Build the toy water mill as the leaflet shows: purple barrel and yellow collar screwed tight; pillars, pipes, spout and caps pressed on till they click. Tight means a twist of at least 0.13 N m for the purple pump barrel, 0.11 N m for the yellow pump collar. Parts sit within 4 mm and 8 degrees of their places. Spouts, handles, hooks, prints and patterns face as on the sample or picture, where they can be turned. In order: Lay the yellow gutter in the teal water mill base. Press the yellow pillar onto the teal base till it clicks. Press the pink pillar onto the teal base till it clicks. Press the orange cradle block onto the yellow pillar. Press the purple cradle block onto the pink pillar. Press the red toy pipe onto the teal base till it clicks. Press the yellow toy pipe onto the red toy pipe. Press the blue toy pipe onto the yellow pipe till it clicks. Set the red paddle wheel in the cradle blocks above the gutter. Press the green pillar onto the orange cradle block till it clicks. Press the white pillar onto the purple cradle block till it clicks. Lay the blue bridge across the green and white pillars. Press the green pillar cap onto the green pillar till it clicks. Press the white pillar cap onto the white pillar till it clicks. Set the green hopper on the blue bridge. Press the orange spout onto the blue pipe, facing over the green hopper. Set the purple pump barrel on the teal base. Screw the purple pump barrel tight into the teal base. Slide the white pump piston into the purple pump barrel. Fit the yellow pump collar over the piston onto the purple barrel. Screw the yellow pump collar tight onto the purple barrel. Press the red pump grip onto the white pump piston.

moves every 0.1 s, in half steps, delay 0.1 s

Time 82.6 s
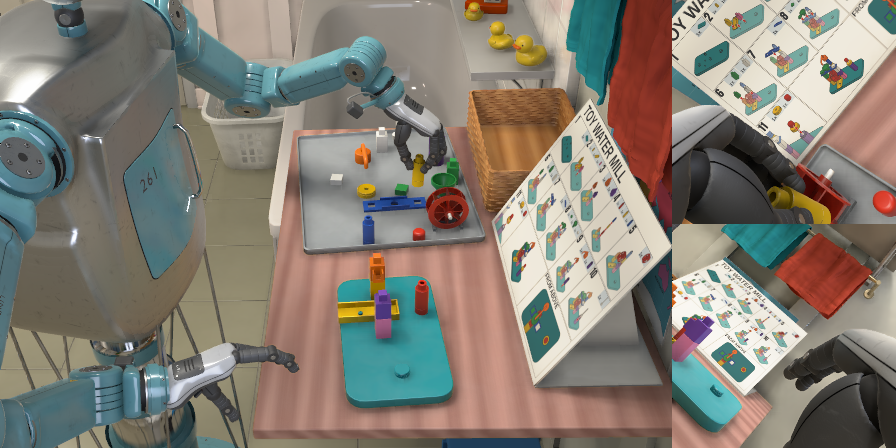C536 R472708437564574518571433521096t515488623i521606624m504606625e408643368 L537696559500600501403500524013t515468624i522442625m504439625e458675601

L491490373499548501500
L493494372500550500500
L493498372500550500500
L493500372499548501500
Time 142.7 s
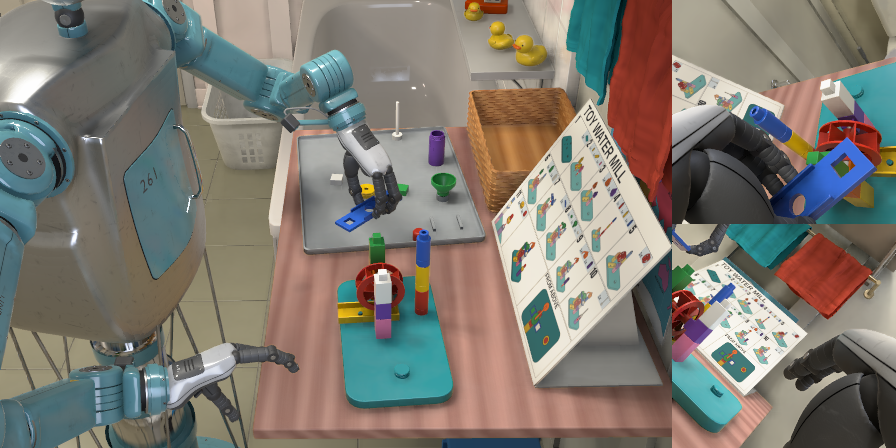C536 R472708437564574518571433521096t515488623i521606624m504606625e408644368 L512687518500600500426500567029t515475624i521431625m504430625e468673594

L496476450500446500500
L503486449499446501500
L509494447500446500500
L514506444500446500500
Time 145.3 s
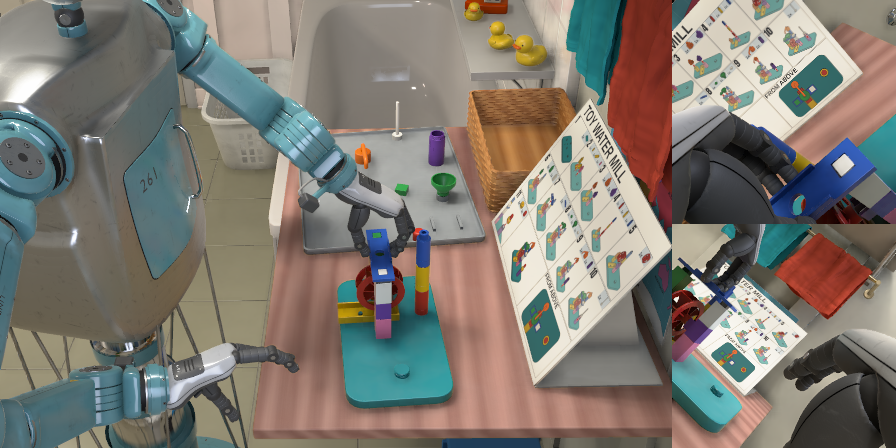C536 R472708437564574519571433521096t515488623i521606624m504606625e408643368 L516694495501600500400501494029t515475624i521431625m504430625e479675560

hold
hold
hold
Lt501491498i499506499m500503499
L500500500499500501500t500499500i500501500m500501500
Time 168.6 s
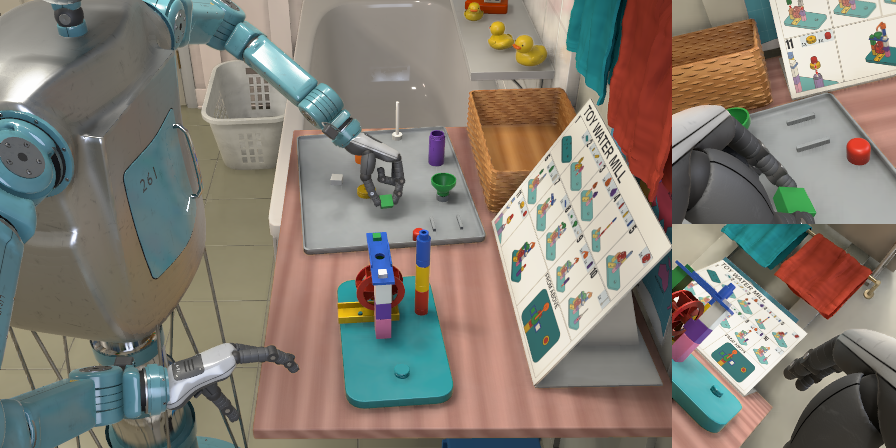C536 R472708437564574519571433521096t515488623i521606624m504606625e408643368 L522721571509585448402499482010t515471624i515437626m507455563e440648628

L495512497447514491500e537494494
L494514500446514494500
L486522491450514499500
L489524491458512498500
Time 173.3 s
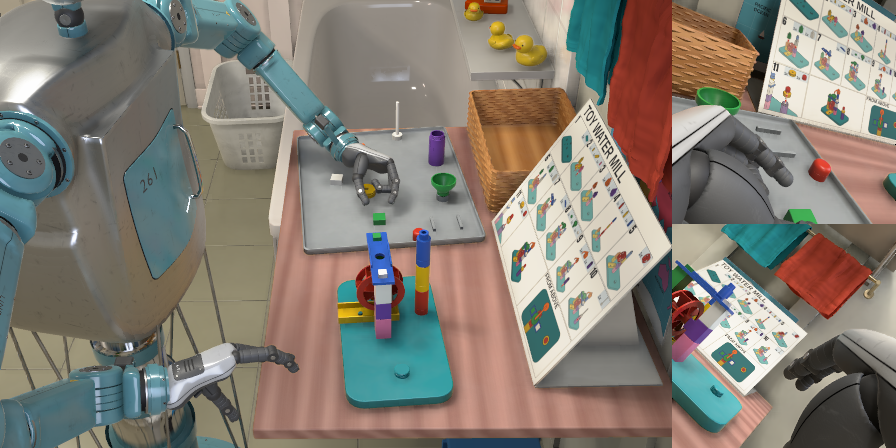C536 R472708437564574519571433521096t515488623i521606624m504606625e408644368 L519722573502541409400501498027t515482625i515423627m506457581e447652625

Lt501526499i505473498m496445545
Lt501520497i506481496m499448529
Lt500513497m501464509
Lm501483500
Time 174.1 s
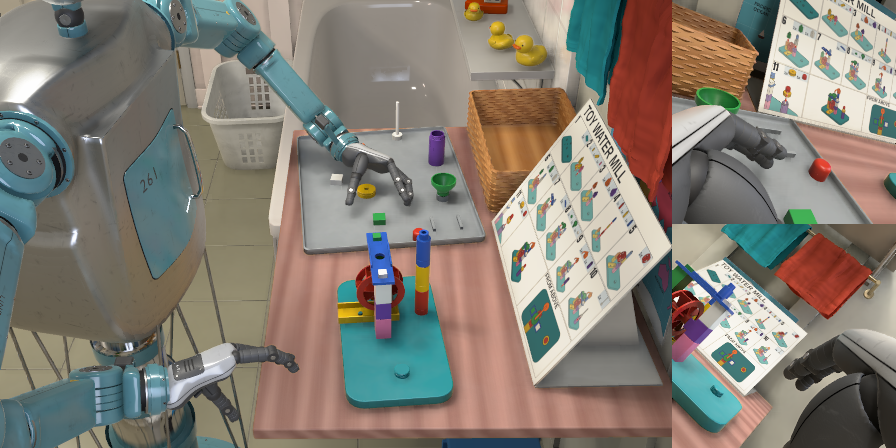C536 R472708437564574518571433521096t515488623i521606624m504606625e408644368 L519722573503543410400501498094t515508624i521400626m504398626e447651625

L499484484551500503500t500488500i500506499m500511500
L501486483552500501500t500490500i500503498m500511500
L499488484552500501500t500489500i500505499m500512500
L499490484552500501500t500488500i500510500m500512500
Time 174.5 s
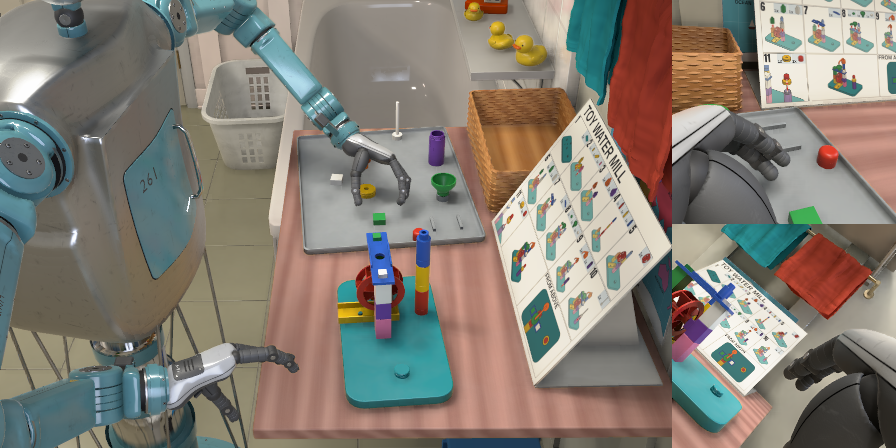C536 R472708437564574518571433521096t515488623i521606624m504606625e408644368 L519720570502576434400501498064t515491625i521410626m504415626e446639629

L501490483552500501500t500490500i500511500m500512500
L501494483552502501500t500491500i500510500m500506500
L501496483552502501500t500498500i500511500m500506500
L501496483552500501500t500497500i500505500
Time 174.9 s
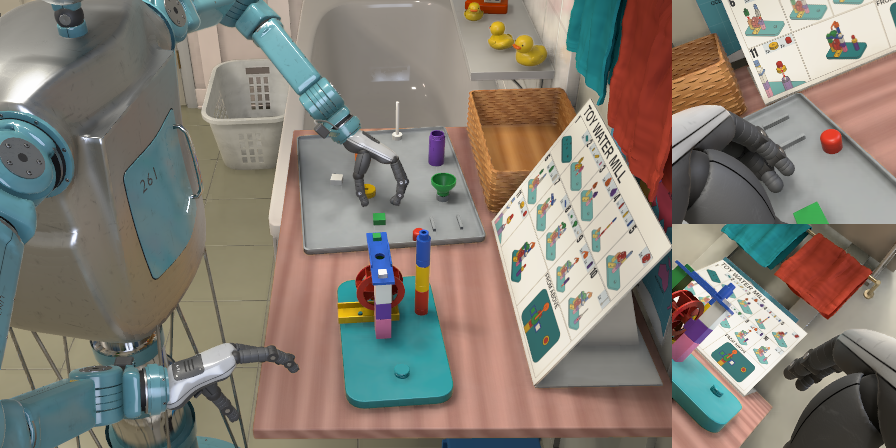C536 R472708437564574518571433521096t515488623i521606624m504606625e408644368 L519719568501593463400501499042t515481625i521421626m504425626e449637629

L501496483554500500500t500497500i500506500e535532476
L499498484550500501500t500495499i500503499m500502499
L500498492533500500500t500498500i500503500m500501500
Li500501500
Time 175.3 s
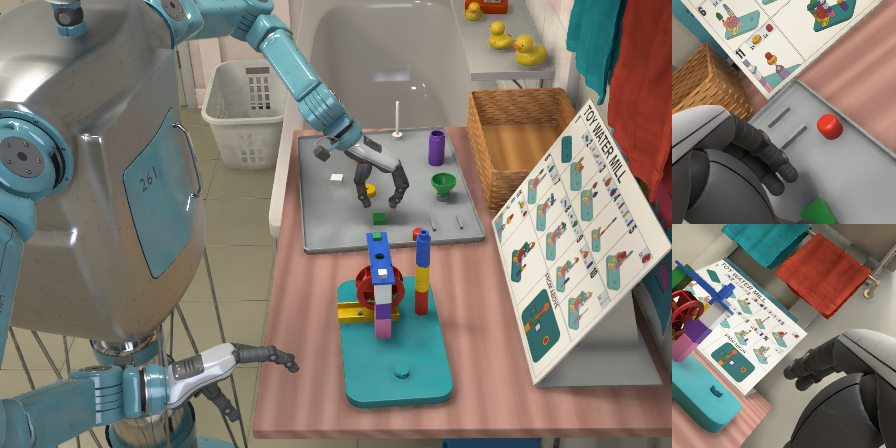C536 R472708437564574518571433521096t515488623i521606624m504606625e408643368 L519719566500600497400500499033t515477624i521429625m504429625e455643625

hold
hold
L500500500
L500512500
L500530500
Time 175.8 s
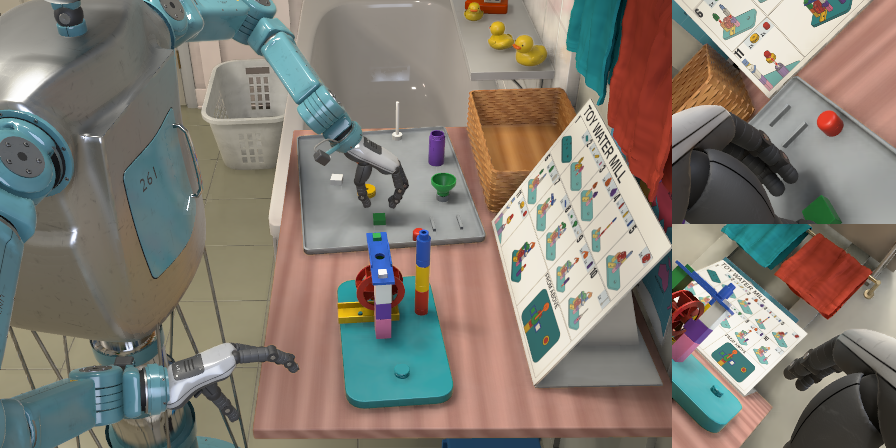C536 R472708437564574519571433521096t515488623i521606624m504606625e408643368 L519719566500600500400500499033t515477625i521429626m504429626e456645624

L500542500
L501540499
L500528500
L500514500
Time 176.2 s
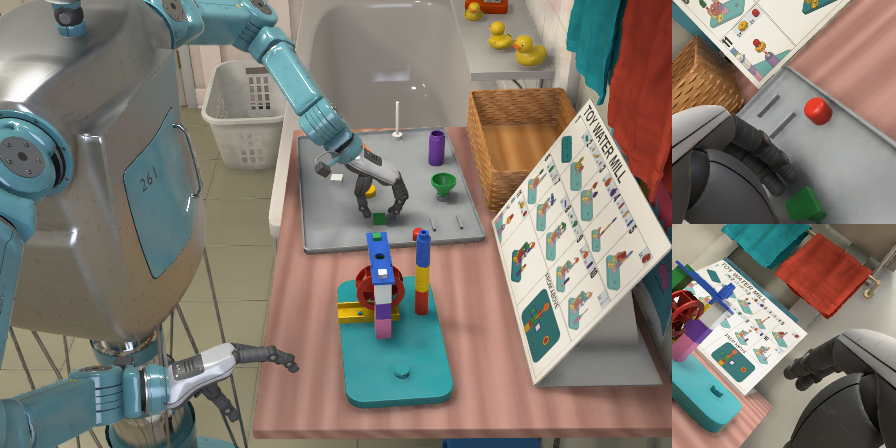C536 R472708437564574518571433521096t515488623i521606624m504606625e408643368 L519727566500600500400500499033t515477625i521429626m504429626e457649622

hold
L500500500
hold
Lt500496500i500504500m500504500
Lt500494500i500506500m500506500
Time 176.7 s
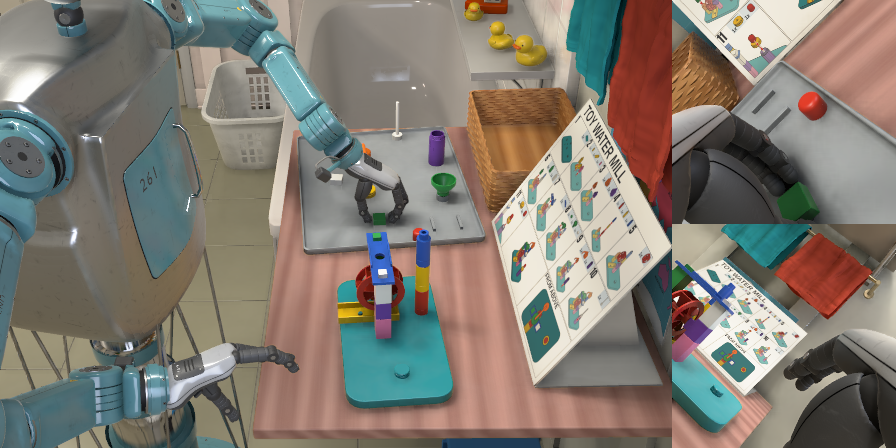C536 R472708437564574518571433521096t515488623i521606624m504606625e408643368 L519728566500600500400500499033t515477625i521429626m504429626e457649622

Lt500494500i500506500m500506500
Lt500494500i500506500m500506500
Lt500499500i500506500m500506500
Lt500495499i500503499m500502499
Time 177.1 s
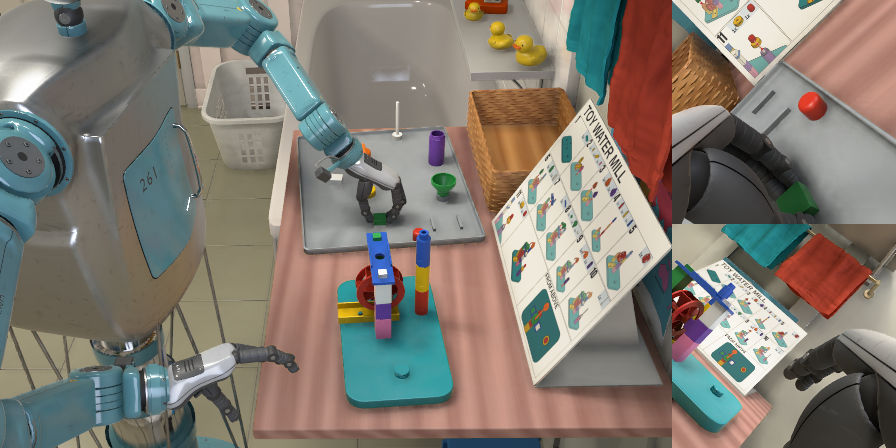C536 R472708437564574518571433521096t515488623i521606624m504606625e408643368 L519728566500600500400500499022t515472625i521435626m504436626e457649622

Lt501487496i500506497m500503497
Lt502480493i500509496m500504497
L500496500t501480493i499511496m500506497
L499474496
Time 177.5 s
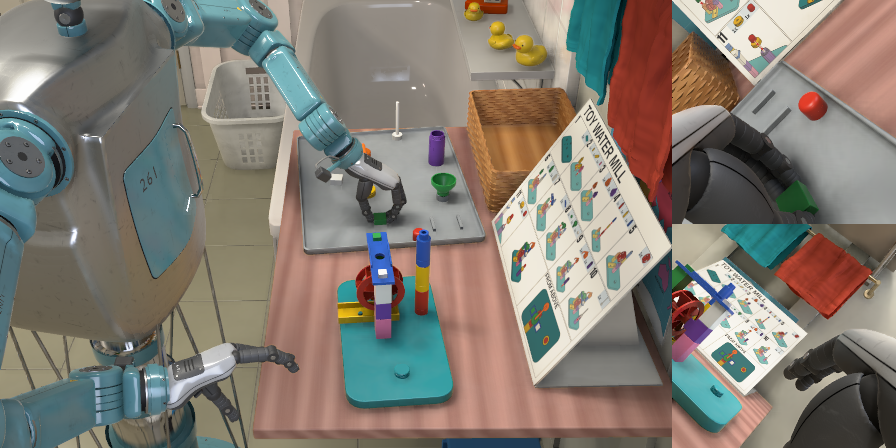C536 R472708437564574519571433521096t515488623i521606624m504606625e408643368 L519728566500600500400500499020t516470624i521436625m504436625e457649622

L499448487t501482495
L498426459i500512497
L497412430500498500500
L495412408e552518462
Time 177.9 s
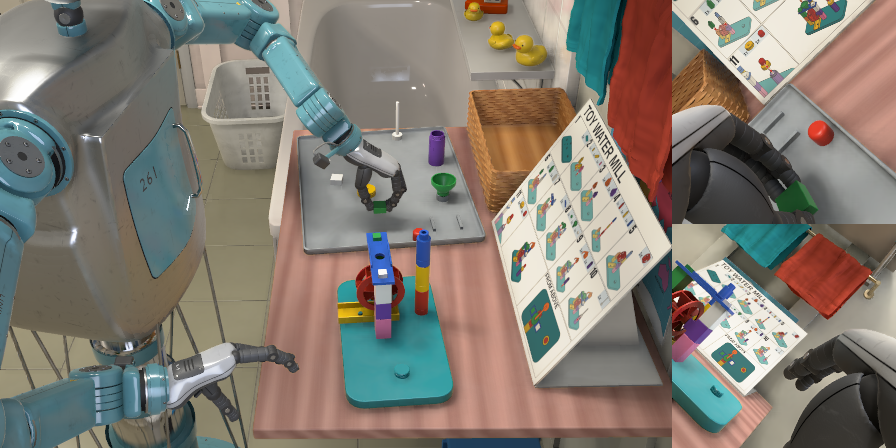C536 R472708437564574518571433521096t515488623i521606624m504606625e408643368 L519716560501600500400501499019t515470624i521436625m504436625e458647622

L496418396501498501500e567528443
L495426389501498501500e575536425
L495432386e579536408
L492438383500498500500e578530392
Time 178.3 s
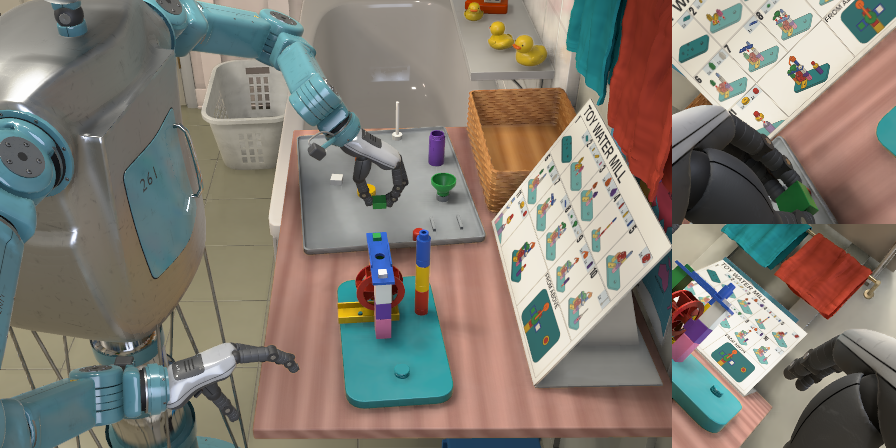C536 R472708437564574518571433521096t515488623i521606624m504606625e408644368 L518697535500600500400500497019t515470624i521436626m504436625e474654606

L492444383500496500500e573522381
L493460391e560514384
L495476405500498500500
L497496430
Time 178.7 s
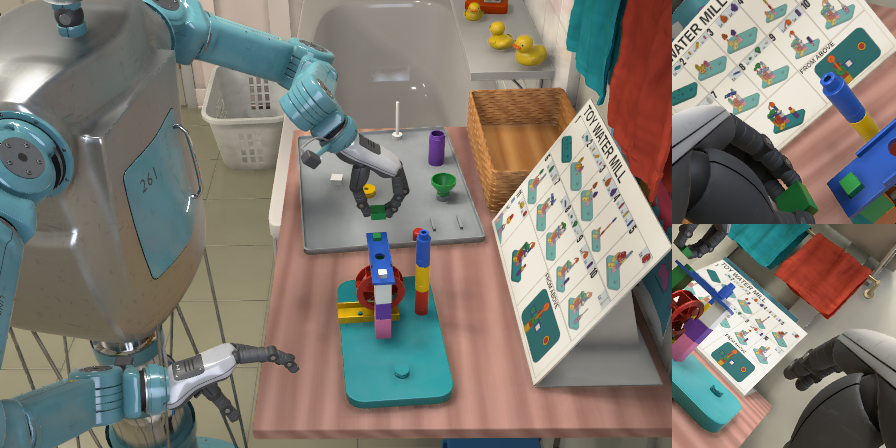C536 R472708437564574518571433521096t515488623i521606624m504606625e408643368 L516689515500600500400500495019t515470624i521436626m504436625e485657588

L497512457
L500514482
L500506494
hold
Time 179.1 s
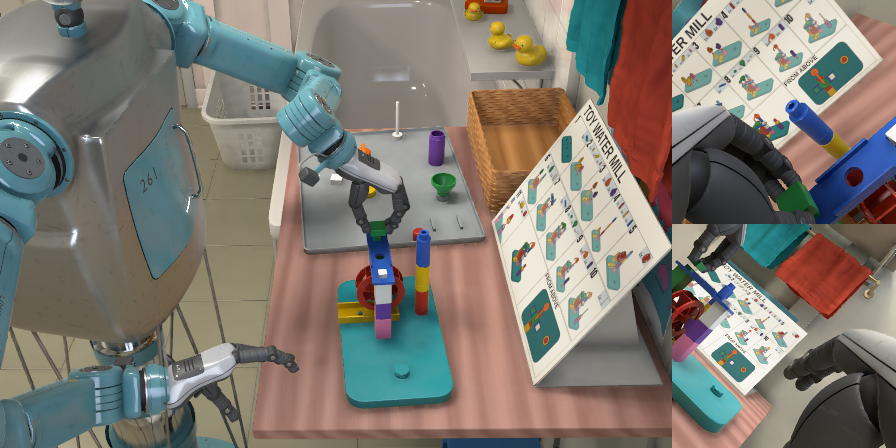C536 R472708437564574518571433521096t515488623i521606624m504606625e408643368 L516690507500600500400500495019t515470624i521436626m504436625e488659577

hold
hold
L499504501494500500500
L497508503489500499500
L498510504
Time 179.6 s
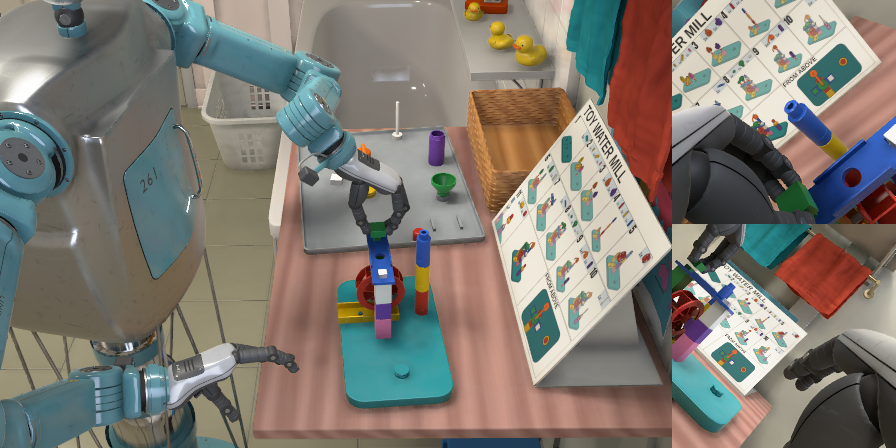C536 R472708437564574519571433521096t515488623i521606624m504606625e408643368 L516691507500600496400500495019t515470624i521436626m504436625e487660579

L500508503
L500508500
L499508499
hold
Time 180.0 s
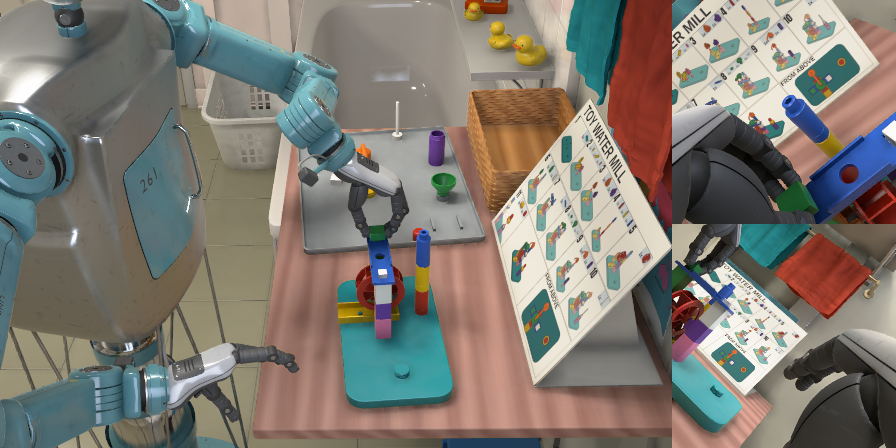C536 R472708437564574519571433521096t515488623i521606624m504606625e408643368 L516692507500600495400500495019t515470624i521436626m504436625e486661580

L500502500
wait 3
L500500500499500501500t500491498i500506498m500503499
Lt499500500i500501500m500501500
L500498500t500501500i500499500m500499500
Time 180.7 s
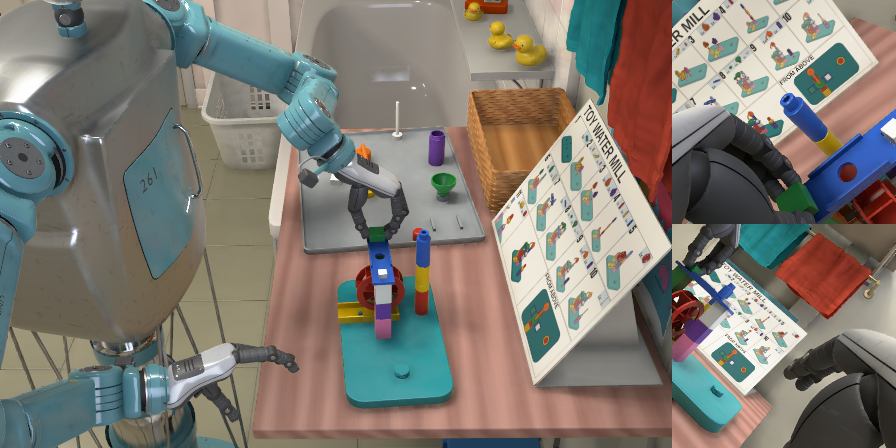C536 R472708437564574519571433521096t515488623i521606624m504606625e408643368 L516693507500600495400500495020t515471624i521436626m504436625e486661580

Lt500501500i500498500m500498500
L500496500t501501500i500497500m500497500
L500494500501500499500t500502500i500497500m500497500
L501484499507500499500t500503500i500497500m500497500
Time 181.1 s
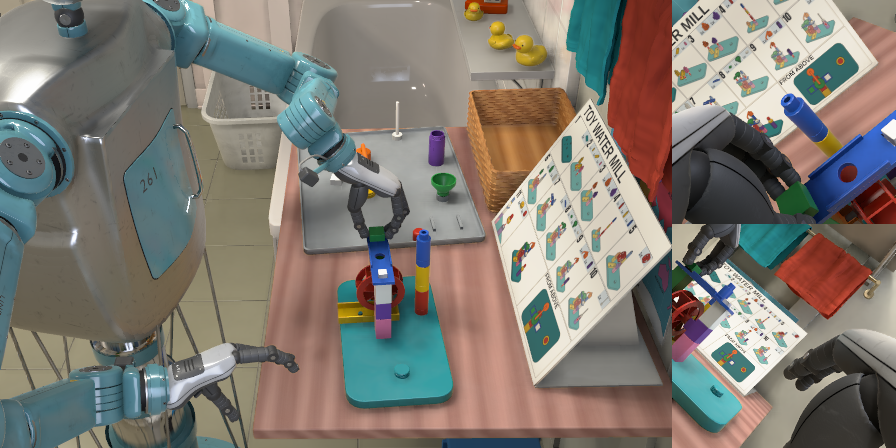C536 R472708437564574519571433521096t515488623i521606624m504606625e408643368 L516692507500600494400500495024t515473625i521434626m504434625e486661580

L507476499511500501500
L524482500
L537496502
L528506502
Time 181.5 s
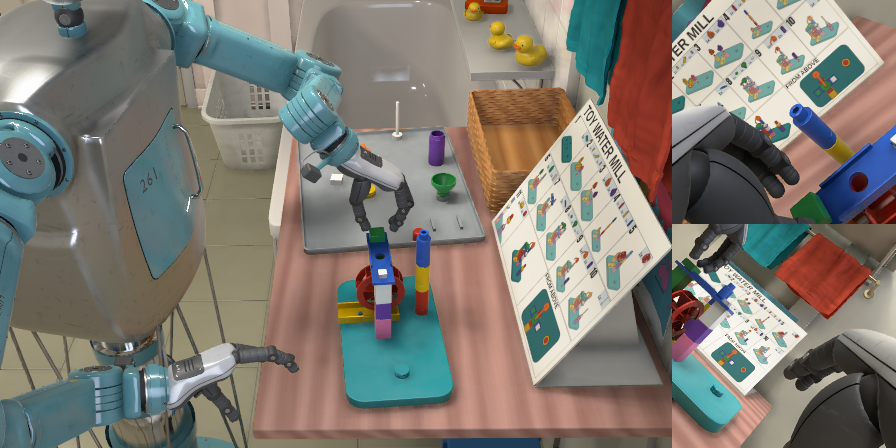C536 R472708437564574519571433521096t515488623i521606624m504606625e408643368 L518689507500600500400500495030t515476625i521431626m504431625e489659577

L511516501
L501526501503500500500
L498532504505500503500t500499500e497504503
L498538504
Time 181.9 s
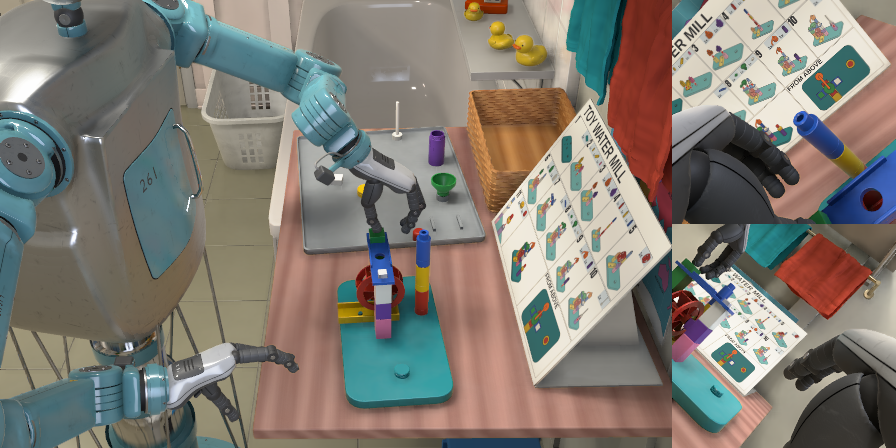C536 R472708437564574518571433521096t515488623i521606624m504606625e408643368 L522690507500600500400500495030t515476625i521431626m504431625e489659577

hold
L498522504501500499500
L500508503
L501498501500498494500
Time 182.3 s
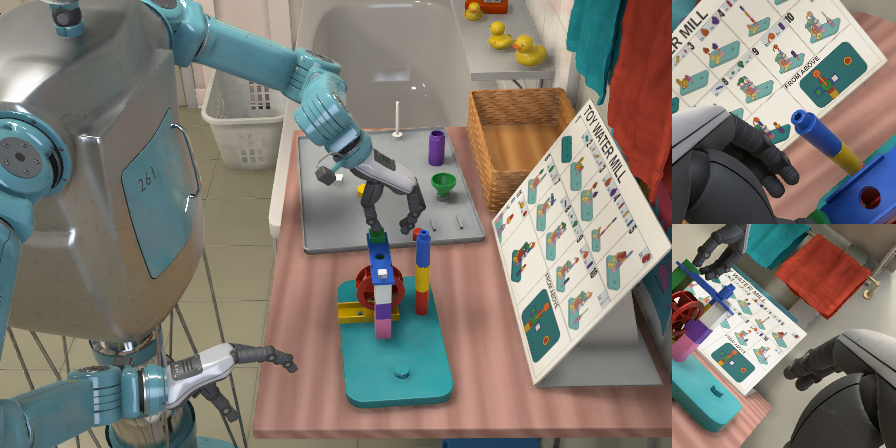C536 R472708437564574519571433521096t515488623i521606624m504606625e408644368 L521690507498600500400498495029t515475624i521431626m504431625e489658577

L500492500t501500500
L497492500500500497500
hold
L500498500t499500500
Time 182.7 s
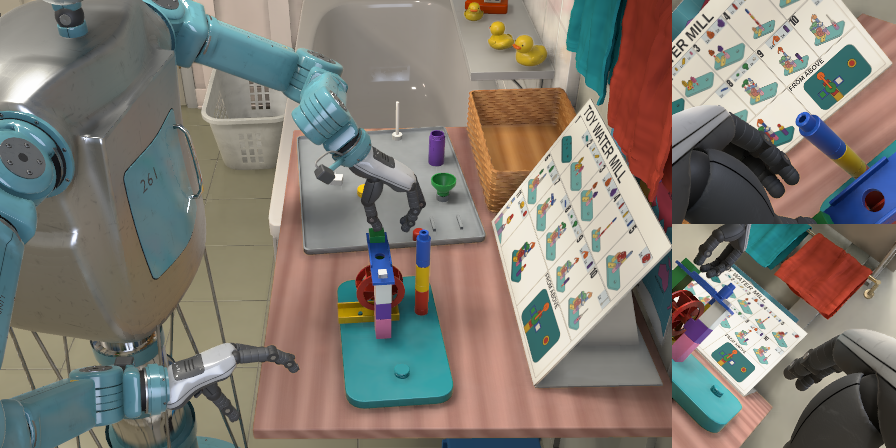C536 R472708437564574519571433521096t515488623i521606624m504606625e408643368 L521689507500600500400500495029t516475624i521431626m504431625e489658577

Lt499500500
hold
L500506500
L500514500
L500526503501500501500
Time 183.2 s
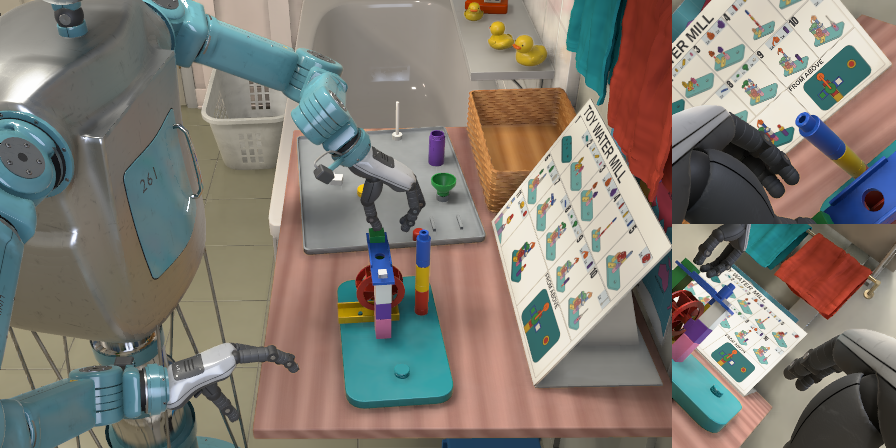C536 R472708437564574518571433521096t515488623i521606624m504606625e408643368 L521690507500600500400500495029t515475624i521431626m504431625e489658577

L500538503504500504500
L498548504
L500552506505500503500t501500501
L501540507
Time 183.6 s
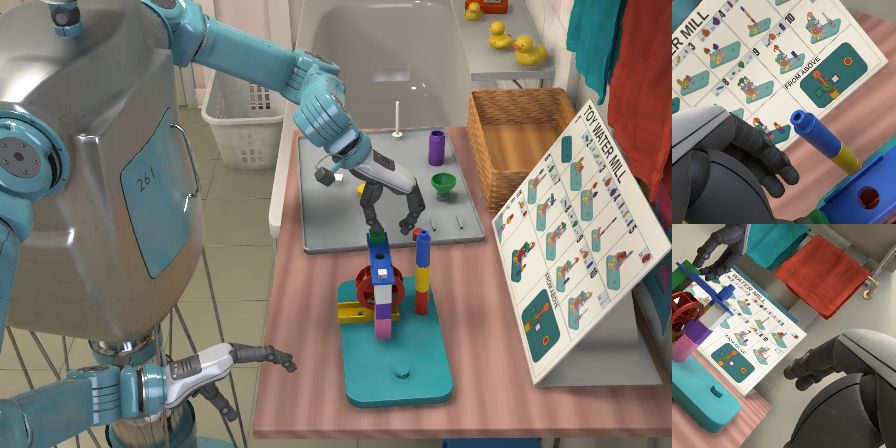C536 R471708437565574519571433521096t515488623i521606624m504606625e408643368 L521690507498600500400498495028t514474623i521431626m504431625e489659577

L500520506503500497500t502501502
L507504499499500499500t501503502i500499500m501499500
R503500500 Lt501504502
Lm500499500
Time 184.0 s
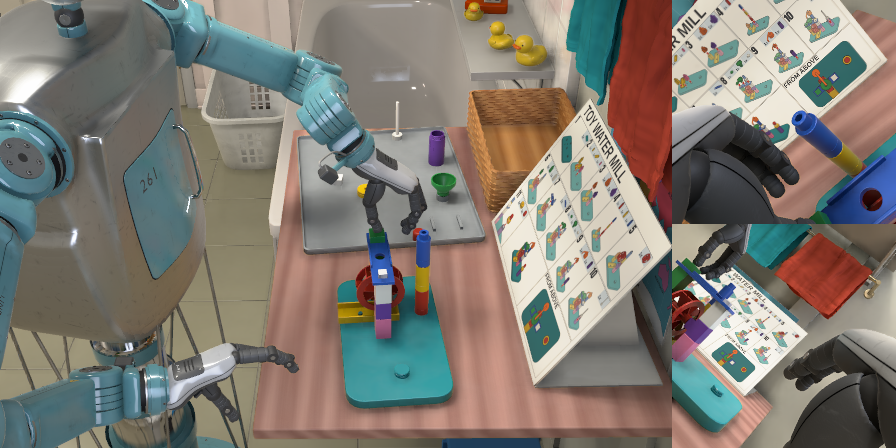C536 R472708437564574519571433521096t515488623i521606624m504606625e408644368 L522690507496600500400496495032t514477625i521430626m504430625e489659577

Lt502501500
L497506500501500499500
L497504500t502500500
L499502499t502500500
L499490501t502501500i500499500m500499500
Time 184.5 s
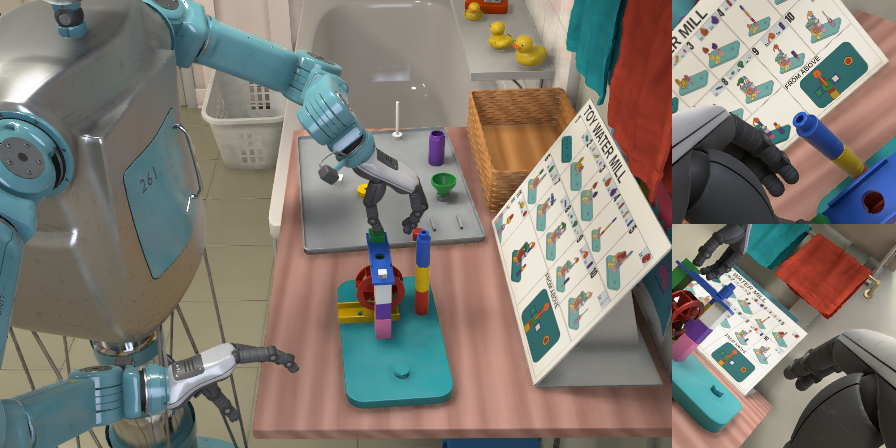C536 R472708437564574518571433521096t515488623i521606624m504606625e408644368 L522690507497600500400497495033t515477625i521430626m504430625e489659576

L498470504
L493466531500502500500t500500499
L482486573500504500500
L474510606500506500500t499499500e457490614
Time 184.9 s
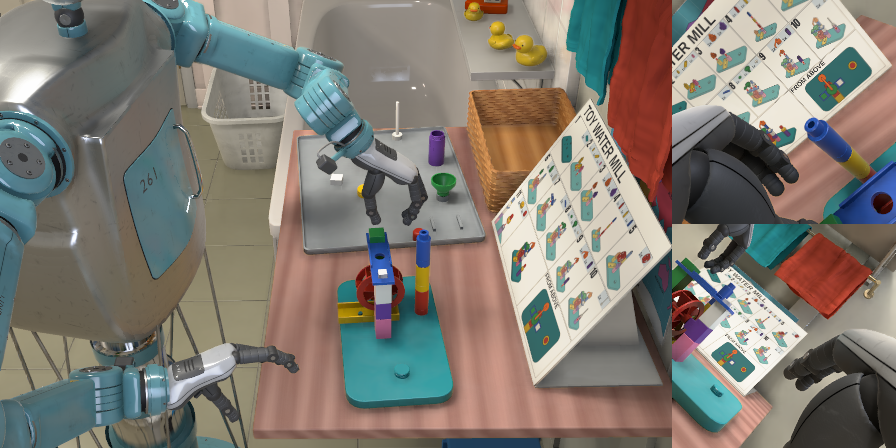C536 R472708437564574519571433521096t515488623i521606624m504606625e408644368 L521685509498600500400498496034t516478625i521429626m504429625e489657578

L472526616499508499500e438484628
L471536615500508500500t499500500e424476628
L471542615501506499500
L473542613501506499500
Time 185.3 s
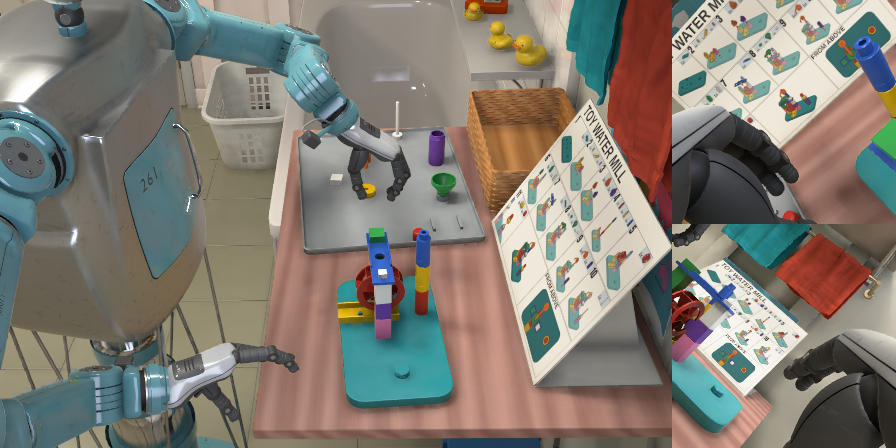C536 R472708437564574519571433521096t515488623i521606624m504606625e408643368 L516690532498600500400498501033t516477625i521429626m504429625e477654604

L473544613500508500500
L473544613500508500500
L473546613500506500500
L473546613500506500500
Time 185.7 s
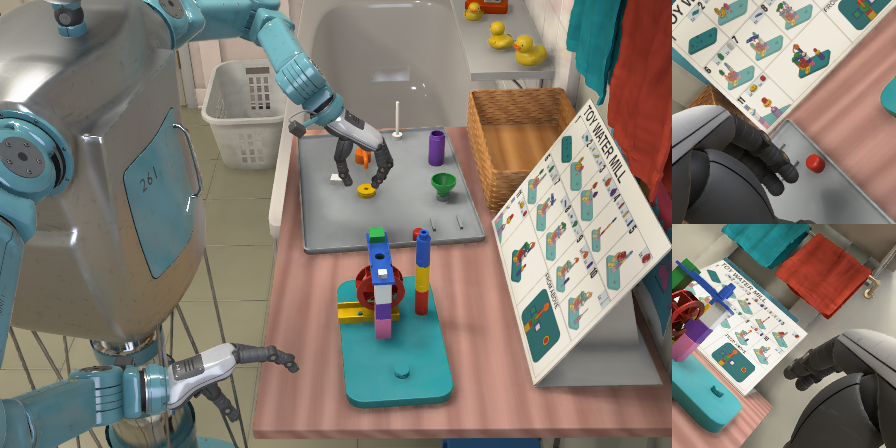C536 R472708437564574519571433521096t515488623i521606624m504606625e408643368 L510699556499600500400499506034t515478624i521429626m504429625e457641625

L473546613500506500500
L473546610499508499500
L473546610499508499500
L475544603500506500500
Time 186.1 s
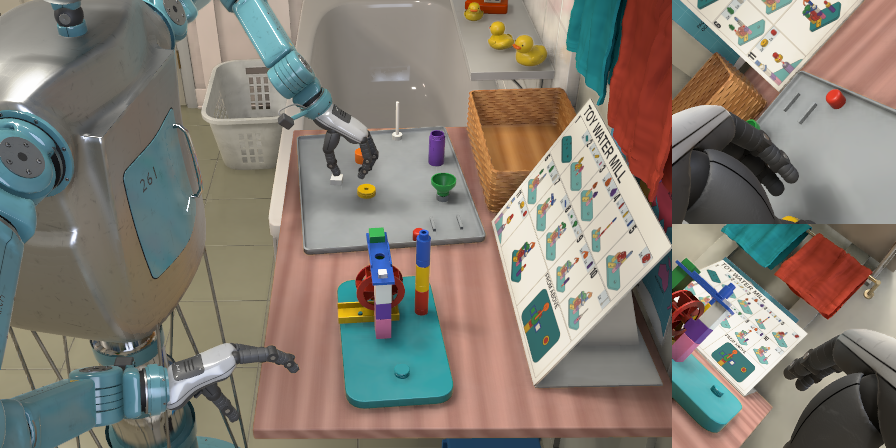C536 R472708437564574519571433521096t515488623i521606624m504606625e408643368 L504709580500600501401500511034t515478624i521429626m504429625e442622633

L478540589500506500500
L482532570
L486524550500502500500
L491514532500502500500
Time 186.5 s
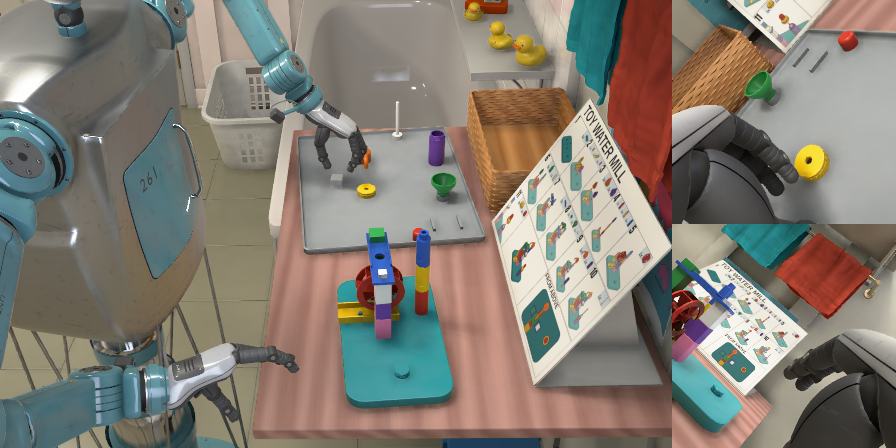C536 R472708437564574519571433521096t515488623i521606624m504606625e408644368 L499717599500600500401500515034t515478624i521429626m504429625e438615633

hold
hold
hold
hold
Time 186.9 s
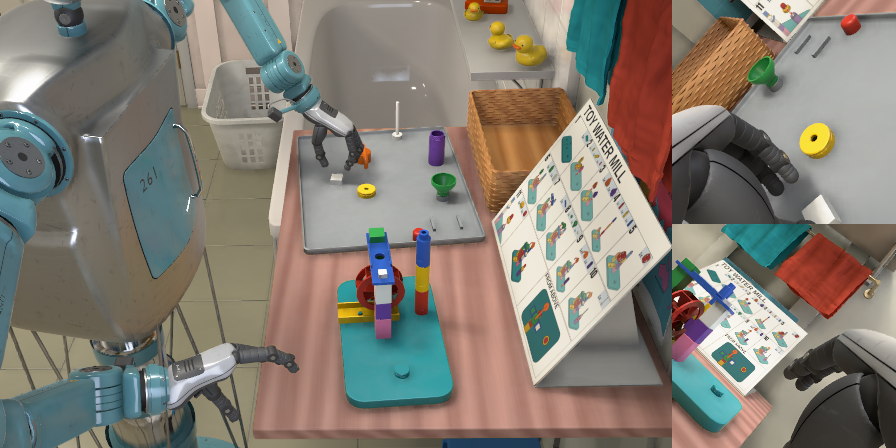C536 R472708437564574519571433521096t515488623i521606624m504606625e408644368 L498719603500600500401500516034t515478624i521429626m504429625e437614633

hold
L501500499
hold
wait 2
L500522500
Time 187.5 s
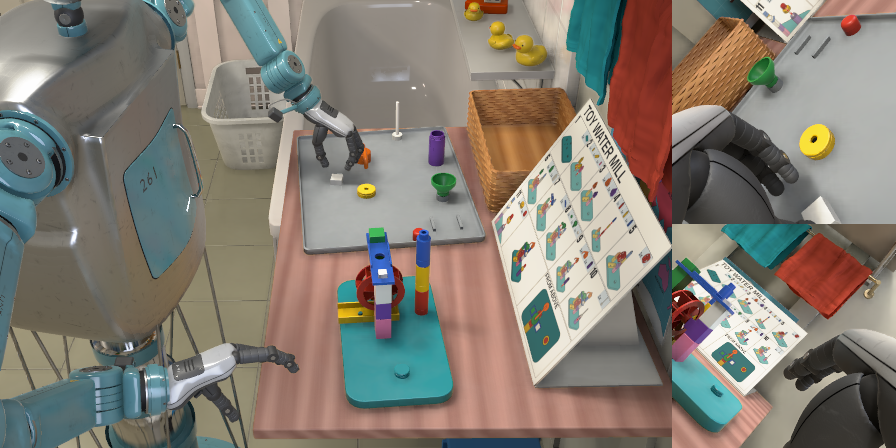C536 R472708437564574519571433521096t515488623i521606624m504606625e408644368 L498719603500600500401500516034t515478624i521429626m504429625e437614633

L500540500500498500500
L500544500
L500536500
L499520501
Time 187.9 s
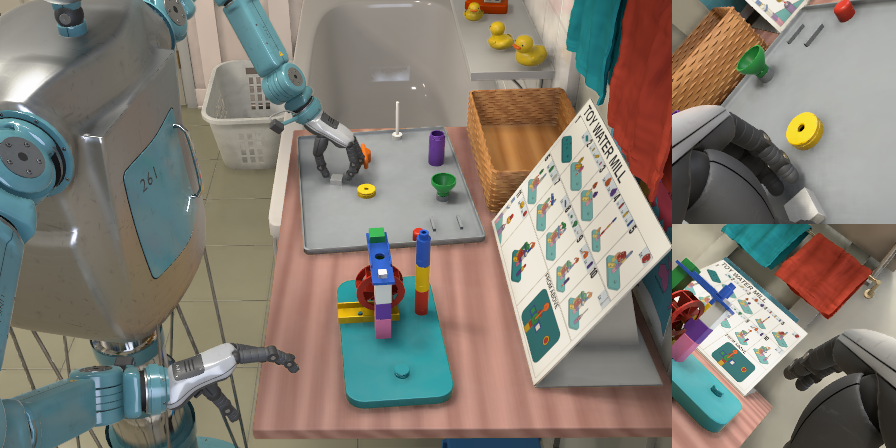C536 R472708437564574519571433521096t515488623i521606624m504606625e408644368 L498727603500600500401500516034t515478624i521429626m504429625e440621633

L500506500
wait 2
Lt500495500i500506500m500505500
hold
Li500506500m500505500
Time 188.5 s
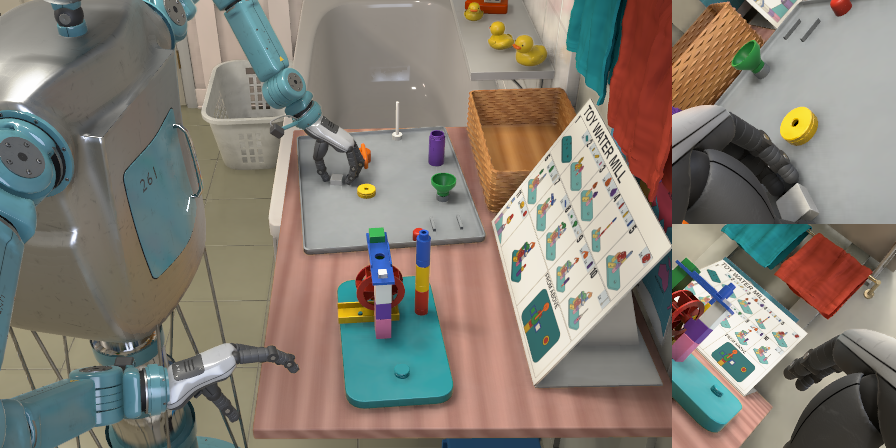C536 R472708437564574518571433521096t515488623i521606624m504606625e408644368 L498728603500600500401500515032t515477624i521430626m504430625e440622633

Lt500496500i500507500m500505500
Lt500496500i500507500m500505500
Lt500501500i500501499m500506500
Lt500496499i500505498m500501499
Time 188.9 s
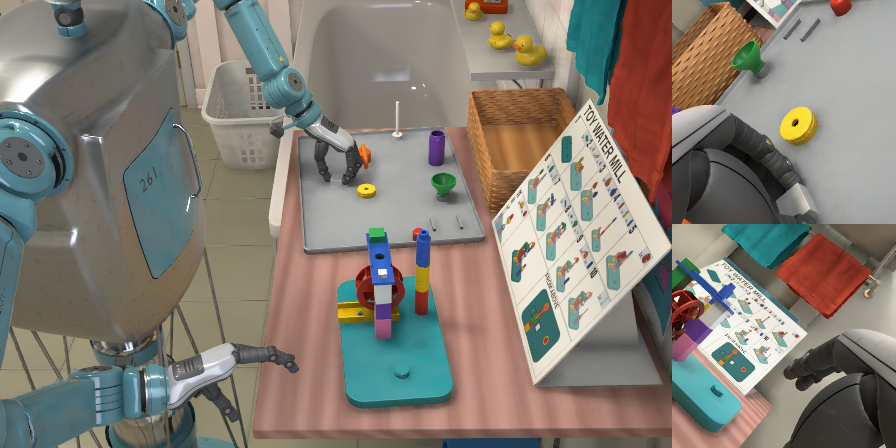C536 R472708437564574518571433521096t515488623i521606624m504606625e408644368 L498728603500600500401500515022t515473625i521437626m504436626e440622633

Lt501487497i499508497m500502498
Lt502480495i499512497m501503498
Lt502479494i499512496m501505498
L500488497i499514496m500506498
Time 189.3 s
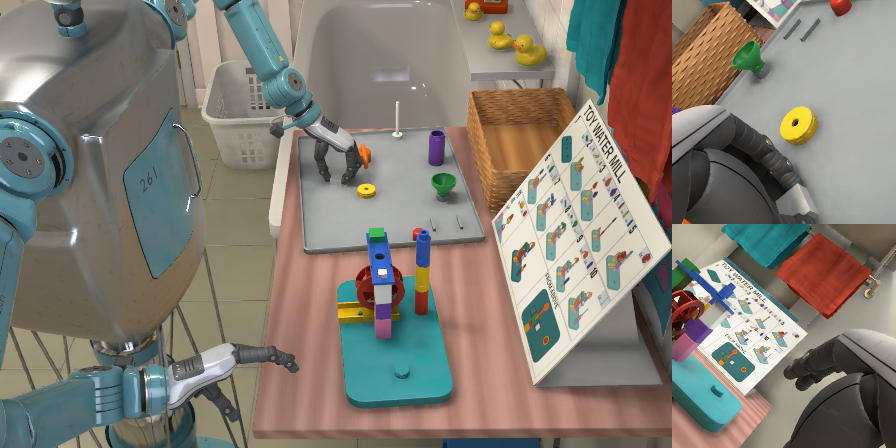C536 R472708437564574519571433521096t515488623i521606624m504606625e408644368 L498728603500600500401500515020t515472624i521438626m504437625e440622633

L500466494i499514495
L506442476500498500500
L509426444500496500500
L513424416500496500500
